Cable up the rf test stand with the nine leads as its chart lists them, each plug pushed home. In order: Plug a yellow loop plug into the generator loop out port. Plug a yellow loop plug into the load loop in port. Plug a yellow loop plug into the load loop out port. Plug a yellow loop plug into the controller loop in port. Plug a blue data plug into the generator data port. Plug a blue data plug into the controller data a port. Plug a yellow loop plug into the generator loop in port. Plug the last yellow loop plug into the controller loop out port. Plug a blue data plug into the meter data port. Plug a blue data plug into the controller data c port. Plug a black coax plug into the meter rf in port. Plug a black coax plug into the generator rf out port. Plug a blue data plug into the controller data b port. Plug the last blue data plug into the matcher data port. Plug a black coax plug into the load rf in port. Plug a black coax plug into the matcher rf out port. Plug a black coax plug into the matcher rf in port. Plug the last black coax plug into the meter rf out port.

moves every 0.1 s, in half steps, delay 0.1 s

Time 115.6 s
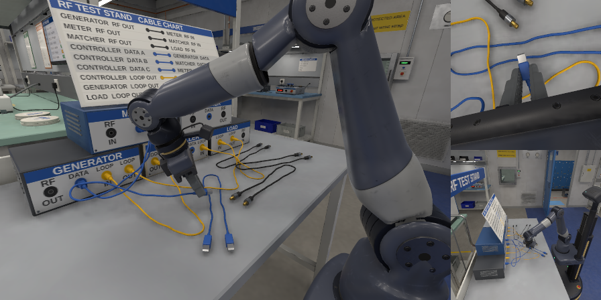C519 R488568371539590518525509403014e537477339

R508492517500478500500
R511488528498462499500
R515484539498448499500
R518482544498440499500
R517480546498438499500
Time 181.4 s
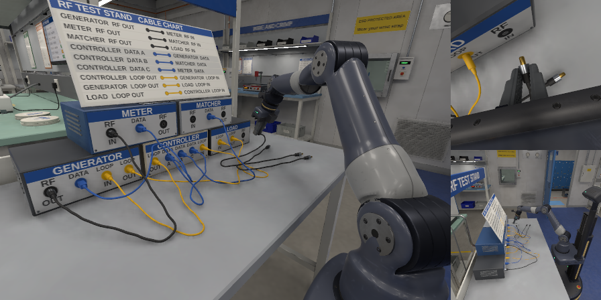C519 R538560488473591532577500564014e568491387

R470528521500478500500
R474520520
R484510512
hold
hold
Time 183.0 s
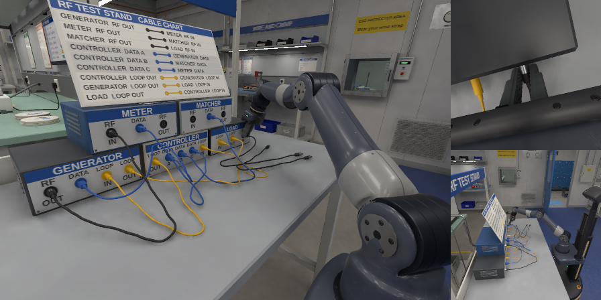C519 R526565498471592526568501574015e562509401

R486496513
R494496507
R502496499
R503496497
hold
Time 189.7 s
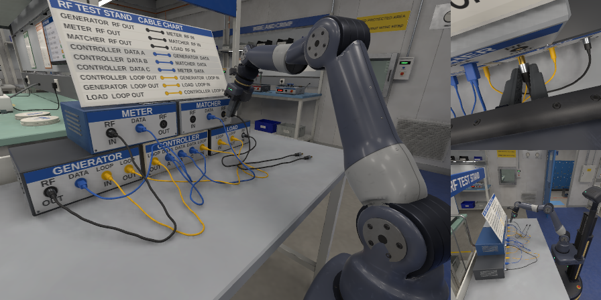C519 R506537468469591528568500574014e558483374

R486496513
R483498516
R482498520
R480498522503500503500
R485500517
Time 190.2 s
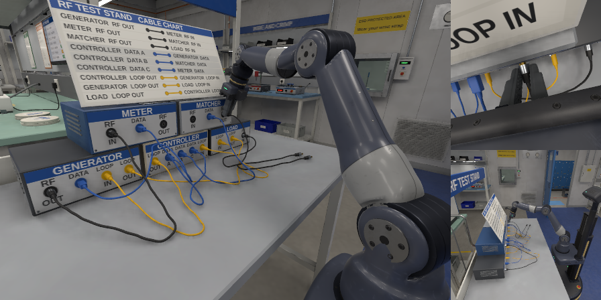C519 R503537471471592527568500574014e555488379

R489500512
R497500505
R504498499
R505498497
R505498497
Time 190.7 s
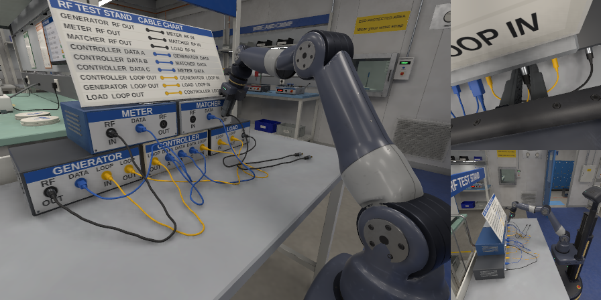C519 R502537472470591528568500574014e555488379

hold
hold
R502498499500500500510
R502496499
R510482494
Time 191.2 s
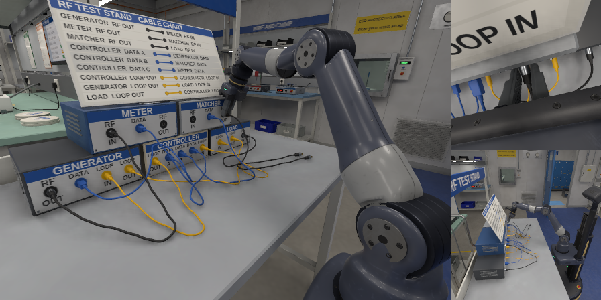C519 R502537472469591528568500574021e555487378

R521466485500502500500
R543458470500510500500
R566464459500522500500
R582492472500544500500
R590524488500564500500
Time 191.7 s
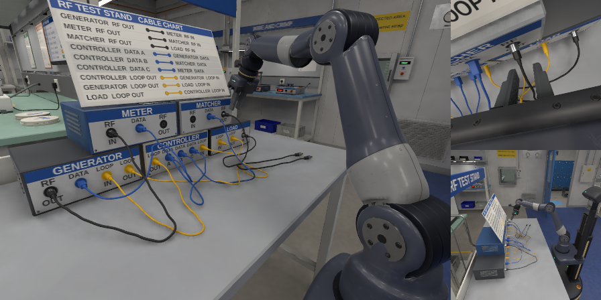C519 R513529466473591532576500565024e560481371

R591542499500572500500
R591542499500574500500
R591542499501576498500
R592542497501576498500
R592542497501576498500
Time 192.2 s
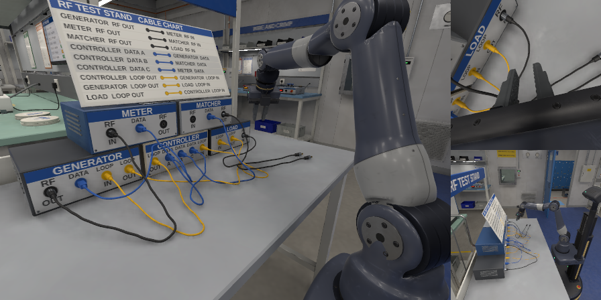C519 R540541465502591542600500495024e566475362

R590542497500574500500
R590544497500574500500
R590540497501574498500
R590542497501574498500
R588542496501574498500
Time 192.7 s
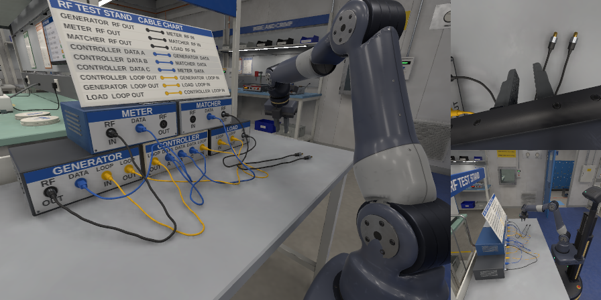C519 R562552465526591533578500437024e568477366

R582548496501570498500
R571554496501560498500
R542554497500536500500
R515544498
R501524498500502500500
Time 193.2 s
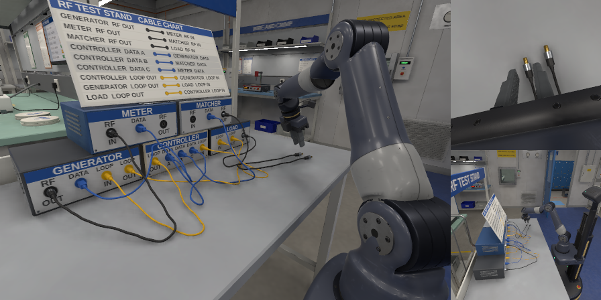C519 R579566465539591516538500408024e570483377

R501508498
hold
R501498498
R501500498
R500510500502498499500
R500520500
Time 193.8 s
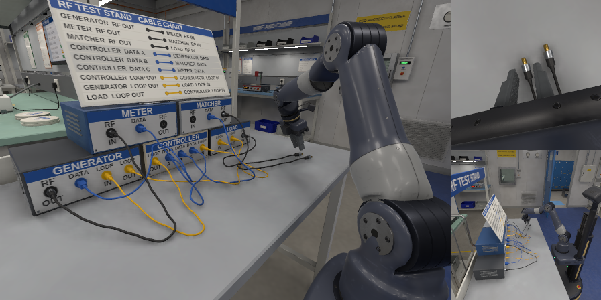C519 R580568465539591516538500408024e570484378

R500528500500498500500
R501528498500498500500
R500524500
R500520500
R501512498
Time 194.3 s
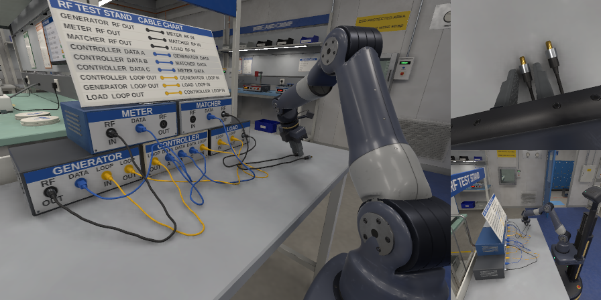C519 R579575465539590517539500408024e569485380

R501502498500500500482
hold
hold
hold
R501496498
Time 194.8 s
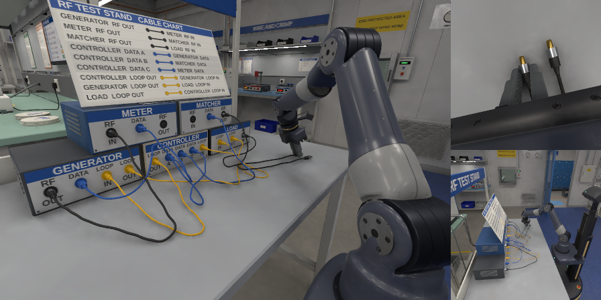C519 R579576465539590517539500408014e569486381

R501482498
R499462498500498500500
R487440495500492500500
R468428488500482500500
R436434477500460500500
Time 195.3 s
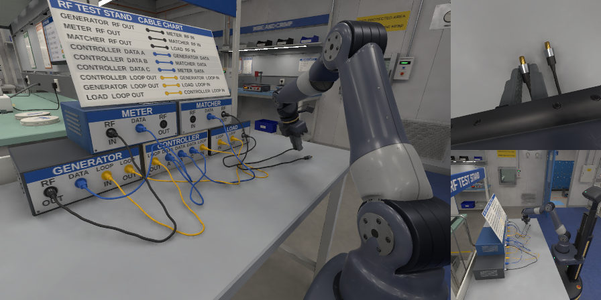C519 R577567464538590519544500410014e569483378

R407454468500442500500
R392462463500434500500
R392466463499434502500
R392466463499432502500
R392466462498432499500
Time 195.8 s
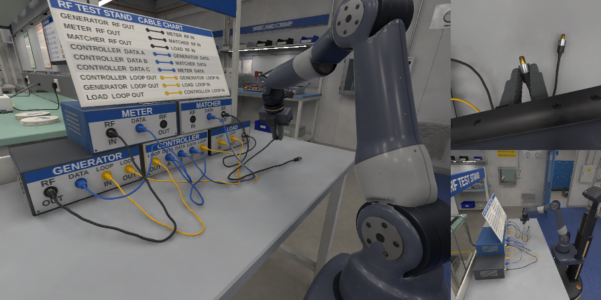C519 R548554454520590538588500452014e566473358

R390466461498432499500
R388466461499432502500
R388466461499432502500
R392466462499434502500
R390466463498432501500
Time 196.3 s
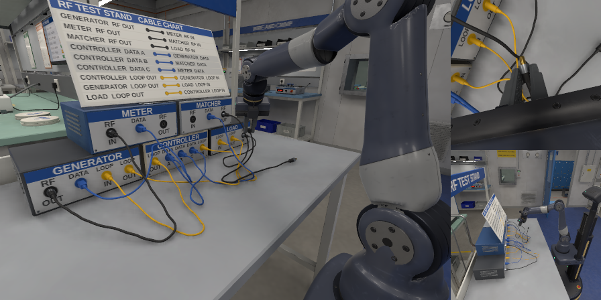C519 R521546444497590543600499508014e564471350

R390466461498432501500
R390466461499432502500
R392468463499434502500
R402478479500444500500
R418490497500460500500
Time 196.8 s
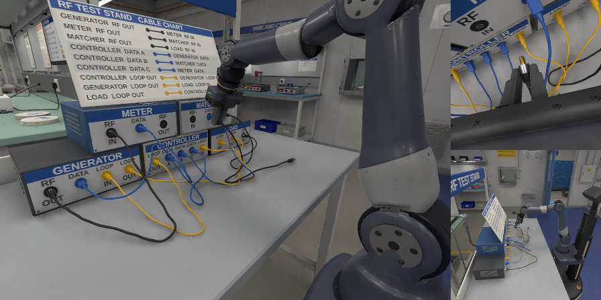C519 R492537434473590533577499564014e560471349

R443500512499480502500
R466504520
R486502515500500500500
R497498505
hold
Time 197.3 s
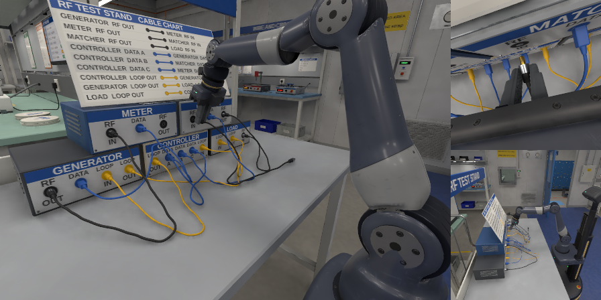C519 R480537437469590529567499574014e553475356

hold
R498498508
R492498516498500501500
R489498518
R488498515
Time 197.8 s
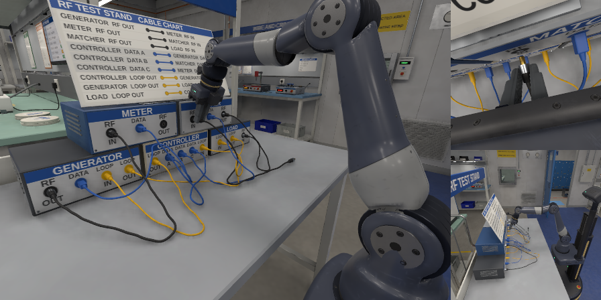C519 R479537439469591528567500574014e552476357

R486498515500500500500
R483500516
R480498522
R480498522
R485500519
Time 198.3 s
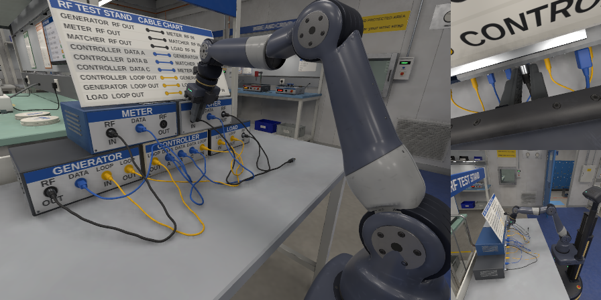C519 R475537442470592527567501574015e548480362

R488500513
R496498507
R504498501
R504498499
R504498499
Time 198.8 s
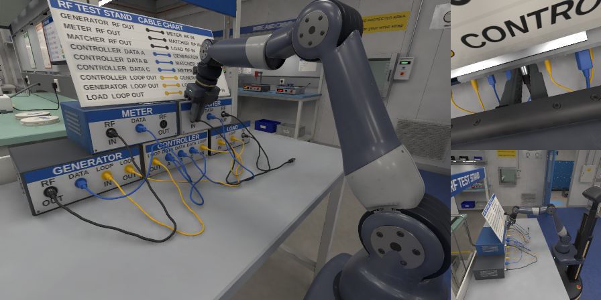C519 R475537442469591528567501574014e548480362

hold
hold
R504498499500500500510
hold
R502498501
hold
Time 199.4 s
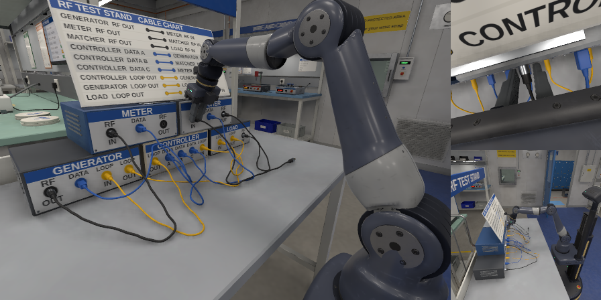C519 R476537442469591528567501574024e548479362

R505492495
R511476490
R528462480500502500500
R550456466500506500500
R578472471500522500500
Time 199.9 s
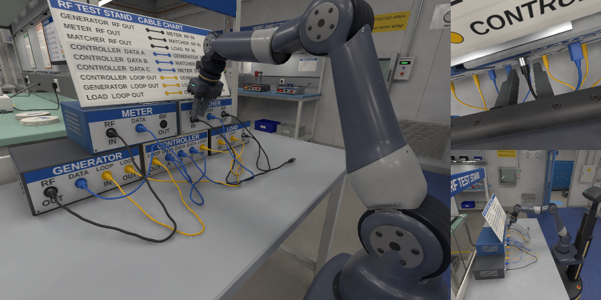C519 R481530438469591529569500573024e553475356

R599508493500544500500
R611534510501558498500
R616542516501564498500
R614544515500564500500
R614544515500564500500
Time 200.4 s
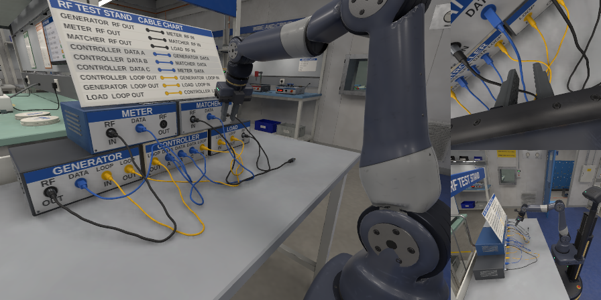C519 R510538440487591540596501529024e564470347

R614542513501564498500
R618544514501566498500
R614544515501564498500
R614544515501564498500
R614544513501566498500
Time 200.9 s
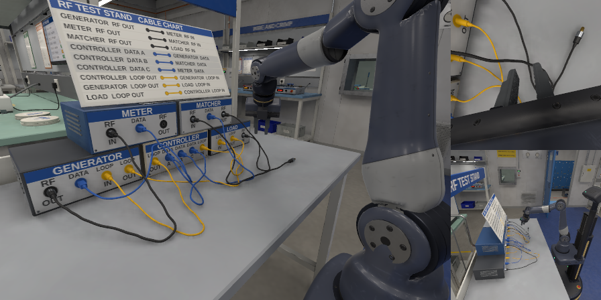C519 R538548444510591541597501476024e567470347

R616544514501566498500
R607548511501560498500
R594556510501554498500
R566554507500538500500
R532548504500518500500
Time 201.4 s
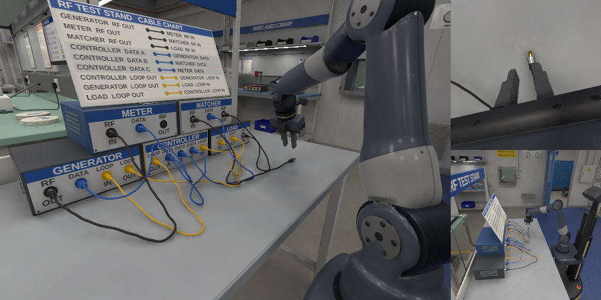C519 R567564448530591529568500427024e569473358

R506532500
hold
R500502500
hold
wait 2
R499510498
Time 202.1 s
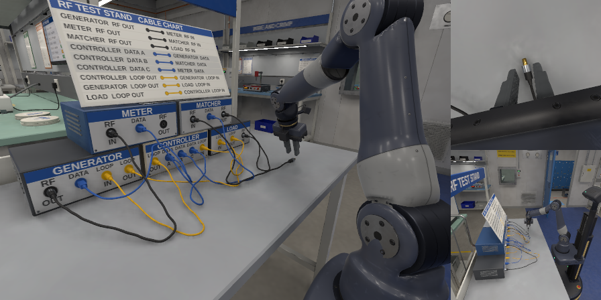C519 R568568448531591528567500426024e569474360

R499522498500502500500
R498530499
R498530499
R501526498
R500518500
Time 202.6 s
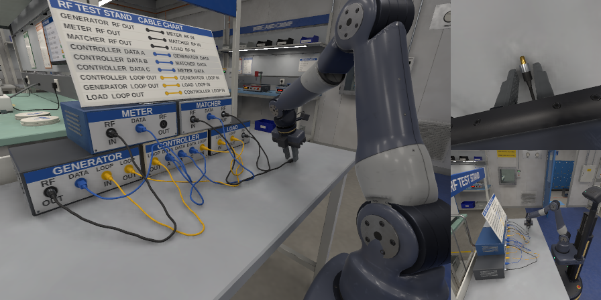C519 R568575448531591528566500425024e568475363

R500510500
R501504498500500500482
hold
hold
hold
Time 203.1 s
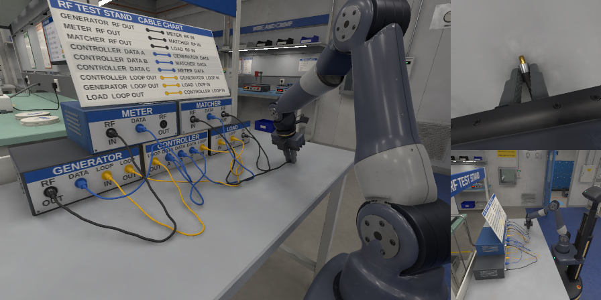C519 R567576448531591528566500425015e568476364

R501498498
R500480500
R498458499498498499500
R481436493500490500500
R458426485500480500500
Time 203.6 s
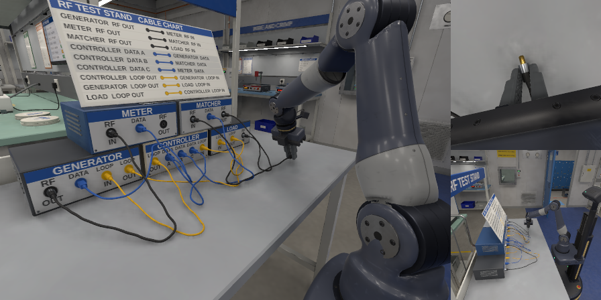C519 R567571448531591528567500426014e568475362

R424436474500466500500
R398456465500452500500
R385466458500444500500
R383466457498444501500
R381466459498444501500
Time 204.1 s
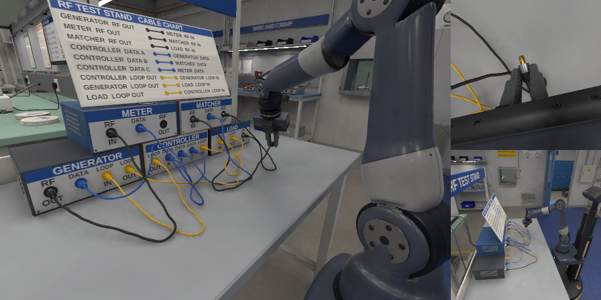C519 R543557439519591538591499458014e567470349

R383468459498444501500
R383466459499444502500
R381466459499444502500
R384468460498446501500
R383466457498444501500
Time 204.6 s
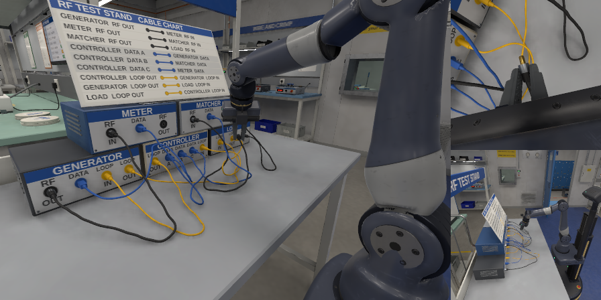C519 R511547427497591542600499509014e565469342

R383466457498444501500
R383468459499444502500
R383468459499444502500
R386468460498446501500
R395476475498454501500
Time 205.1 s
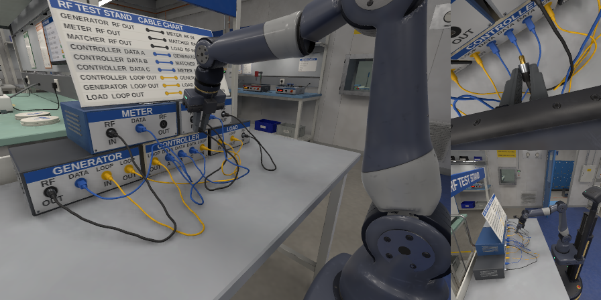C519 R476537414476591532579499562014e555471343

R411488491498466501500
R435500510499480502500
R461504521
R483502516
R496500507
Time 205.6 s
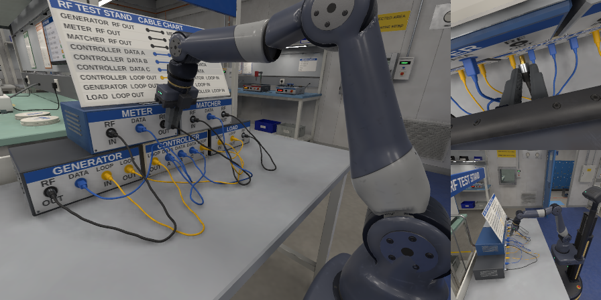C519 R460537415470591527567500574014e546475349

hold
hold
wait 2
R496498507498500499500
R490498514496500499500
R490500516
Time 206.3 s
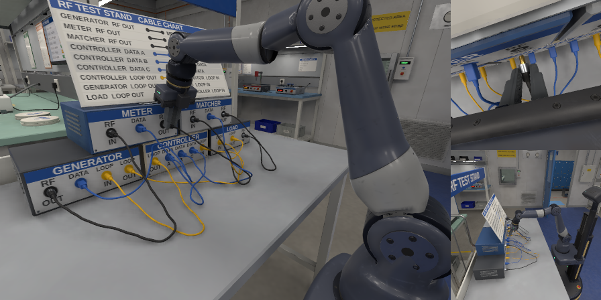C519 R459537416470592527568500574014e545476350

R489498512
R486498513
R482498520502500501500
R482498522
R479498524
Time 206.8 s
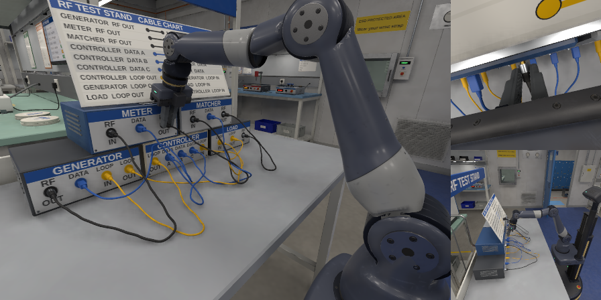C519 R456537419472593525567500574015e540480354

R485498519
R488500513
R496500507
R504500501
R504500499
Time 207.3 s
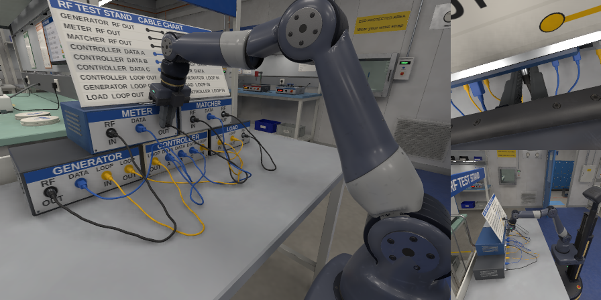C519 R455537420471592526567501574015e540480355

hold
R504498499
hold
R504498499500500500510
R504498501
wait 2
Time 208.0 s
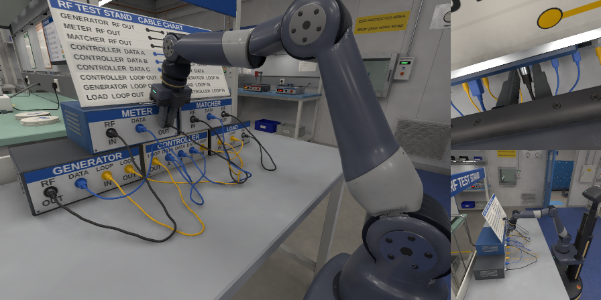C519 R455537420471592526567500574024e540480354

R502496499
R508482494
R519464484
R541452461498500499500
R565452441497500497500
